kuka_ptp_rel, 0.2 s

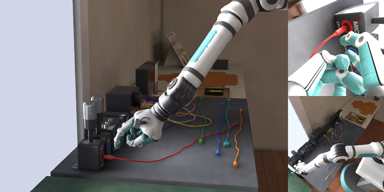R joints -43 76 62 104 -29 0, 713 444 67, 68 0 -73, 23 -95 21, 30, tips 0 21 120, 25 -8 147, 15 21 147, 18 -12 99, 23 8 76. Torso joints 813. Base. Camera 407 1730 519, 18 -96 -21, -98 -19 0

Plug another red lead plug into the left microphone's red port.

PTP_REL {A1 0.01, A2 2.40, A3 -4.74, A4 6.15, A5 -0.56, A6 -5.62}
GRIP(38.0)
